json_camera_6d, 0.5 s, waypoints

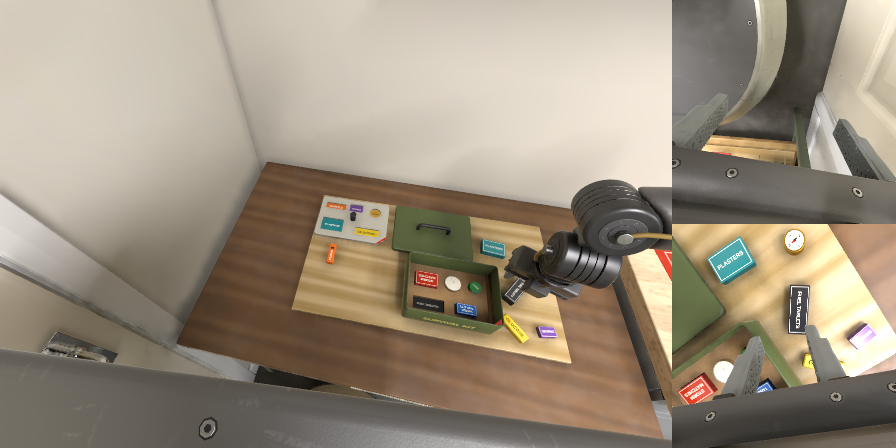R 398 120 636, 17 33 93, 83 46 -32, 44. L -270 642 886, 1 50 87, -94 -28 17, 110. Camera 1519, 0 -57 -82
{"right": {"position": [0.398, 0.120, 0.636], "rotation": [0.527, -0.827, 0.193, 0.832, 0.457, -0.315], "gripper": 0.044}, "left": {"position": [-0.270, 0.642, 0.886], "rotation": [-0.328, 0.822, -0.466, -0.945, -0.277, 0.175], "gripper": 0.110}}

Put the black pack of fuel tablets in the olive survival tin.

{"right": {"position": [0.424, 0.145, 0.680], "rotation": [0.715, -0.692, 0.098, 0.657, 0.618, -0.431], "gripper": 0.044}, "left": {"position": [-0.270, 0.643, 0.886], "rotation": [-0.327, 0.822, -0.466, -0.945, -0.276, 0.175], "gripper": 0.110}}
